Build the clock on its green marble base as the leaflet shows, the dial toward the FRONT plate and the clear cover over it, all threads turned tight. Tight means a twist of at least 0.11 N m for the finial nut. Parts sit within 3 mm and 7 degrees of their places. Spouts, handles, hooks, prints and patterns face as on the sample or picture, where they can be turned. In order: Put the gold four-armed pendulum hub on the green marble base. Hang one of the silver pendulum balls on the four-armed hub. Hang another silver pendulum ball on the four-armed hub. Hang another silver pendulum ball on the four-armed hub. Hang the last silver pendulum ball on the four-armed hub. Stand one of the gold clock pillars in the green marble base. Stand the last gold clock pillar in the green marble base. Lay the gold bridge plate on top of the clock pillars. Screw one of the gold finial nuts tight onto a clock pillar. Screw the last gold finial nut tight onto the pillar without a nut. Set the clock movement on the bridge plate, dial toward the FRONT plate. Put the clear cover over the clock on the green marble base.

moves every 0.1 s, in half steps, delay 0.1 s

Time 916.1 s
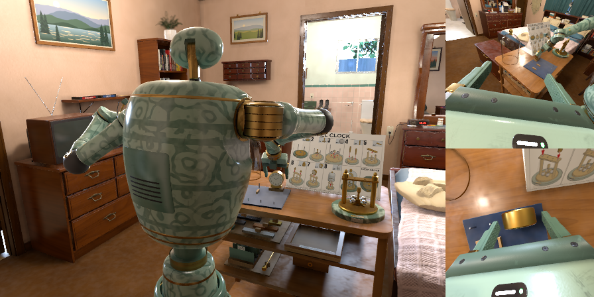C513 R560614592517589542593499463086e582538509 L416550598592526530528511405110e363570518

hold
R500502500
hold
hold
R500498500500502500460
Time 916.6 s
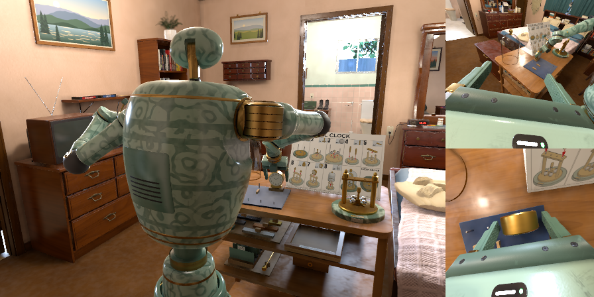C513 R561617593517589542593499463086e580539510 L416550598592526530528511405110e363570518

R499498498500500500460
R499498498500500500460
R502500499500500500490
R500492500500500500490
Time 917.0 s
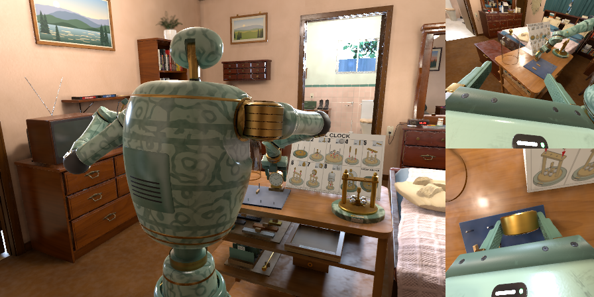C513 R561617593517589542593499463068e580539510 L416550598592526530528511405110e363571518

R500480500500500500490
R505458497
R512436488
R527422475
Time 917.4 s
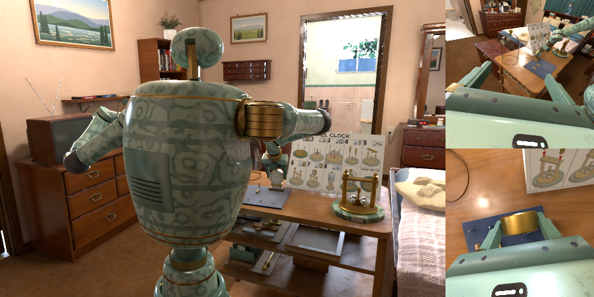C513 R561613593517589542593499463068e581536510 L416551598592526530528511405110e363571518

R549422457
R568428441
R577436434501502502500
R580442432
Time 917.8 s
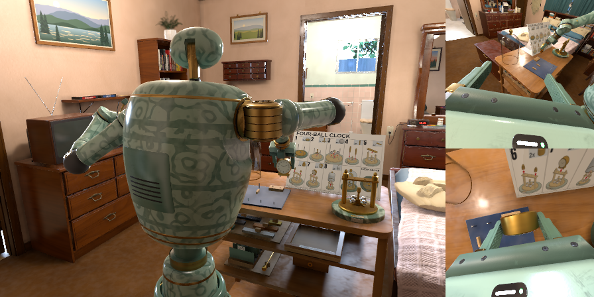C513 R570598585517589542593499463068e590526500 L416550598592526530528511405110e363571518

R580444432498502501500
R580444432e535462414
R580444432
R581444429
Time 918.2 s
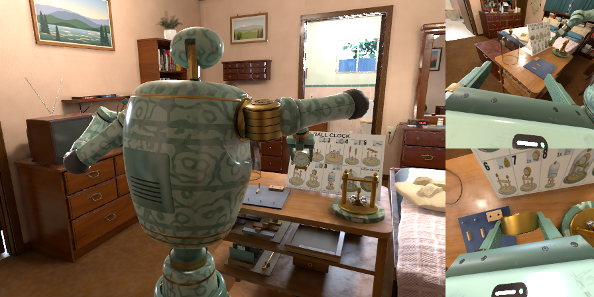C513 R586586571517589542593500462068e600519482 L416550598592526530528511405110e363571518

R581444429500502500500
R582446431
R582450431
R586456429499502498500
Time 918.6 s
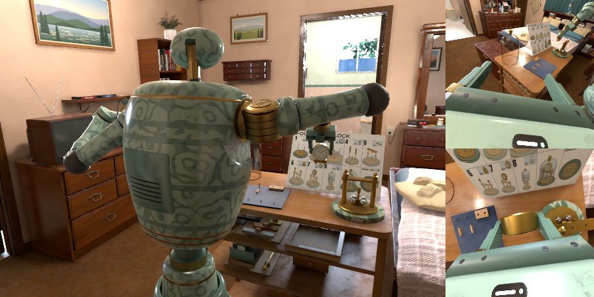C513 R603575557517589542592500461068e604515463 L416550598592526530528511405110e363571518

R585464427
R585482427e496506430
R586506429500502500500e497514437
R573534438e498520453
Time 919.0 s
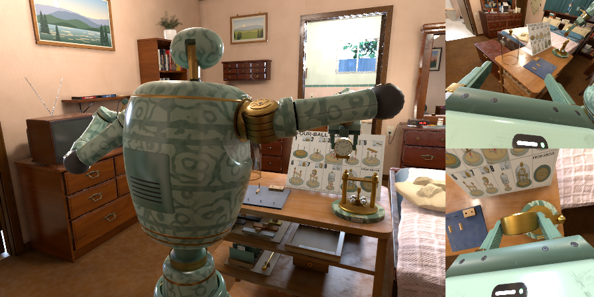C513 R620569542518589541592499461068e604516447 L416550598592526530528511405110e363571518

R547562458
R526564478
R510550489
R502526496
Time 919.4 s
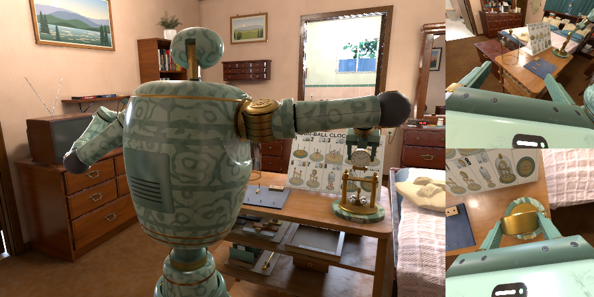C513 R632579533518589541592500460068e604520440 L416550598592526530528511405110e363571518

hold
R498500501
hold
hold
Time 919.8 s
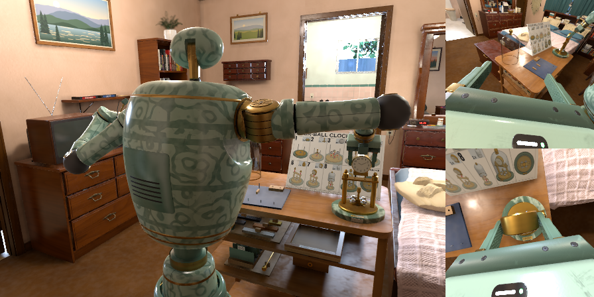C513 R632583532519589541592499460068e604522440 L416550598592526530528511405110e363571518

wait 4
R497498499
R498500501
R500504500
R500508500
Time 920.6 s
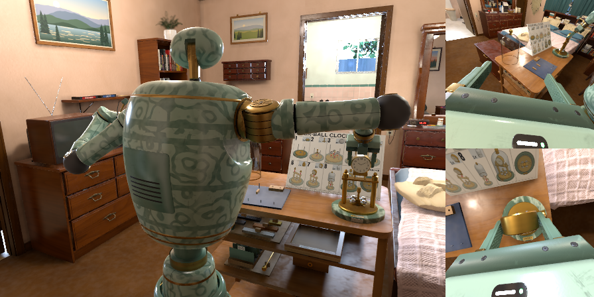C513 R632583533519589541592499460068e604522440 L416550598592526530528511405110e363571518

R499510498
R499510498
R499510498
R500508500
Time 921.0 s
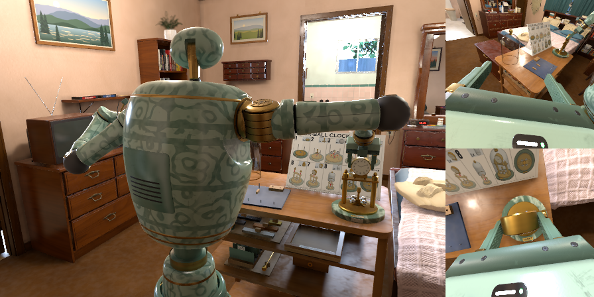C513 R632586532519589541592499460068e604522441 L416550598592526530528511405110e363571518

R500506500
hold
R499500498
hold
hold
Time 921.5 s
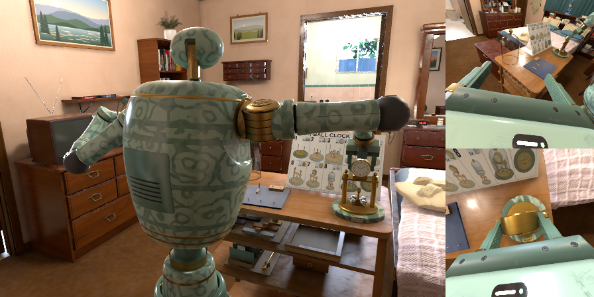C513 R632587533519589541592499460068e604523441 L416550598592526530528511405110e363571518

R499500498500500500518
hold
hold
hold
R500494500
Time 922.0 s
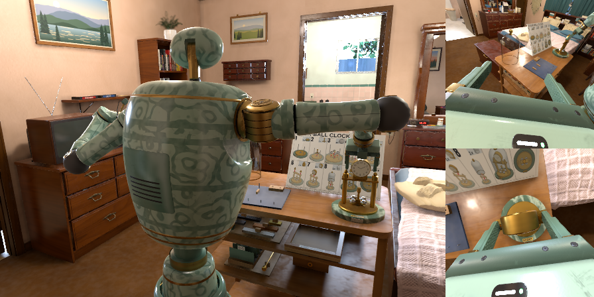C513 R632587532519589541592499460086e604523441 L416550598592526530528511405110e363571518

R500484500
R500462500
R498436501
R492422495
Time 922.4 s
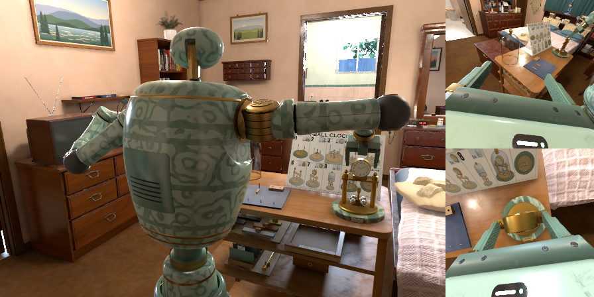C513 R632582532519589541592499460086e604522440 L416550598592526530528511405110e363571518

R480422486
R461436470
R438456453
R423474444
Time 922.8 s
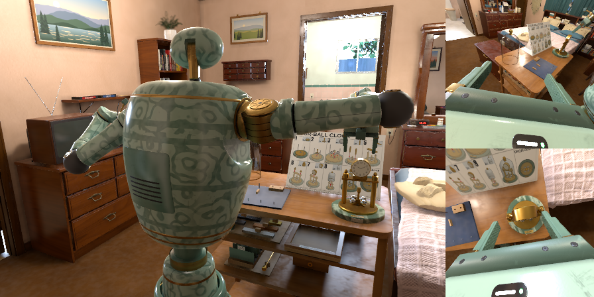C513 R626567528519589541592499460086e603519436 L416550598592526530528511405110e363571518

R422482442
R435486453
R456492468
R475496482
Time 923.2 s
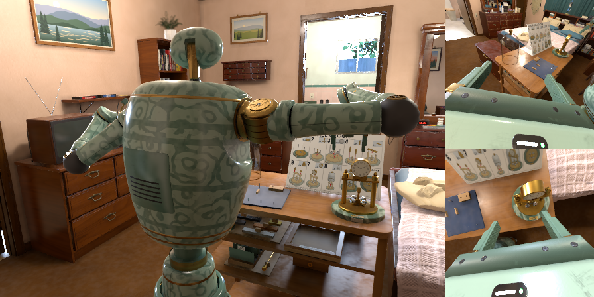C513 R611563518519589542592499460086e599522424 L416550598592526530528511405110e363571518

R489500493
R496500498
hold
hold
B500502501
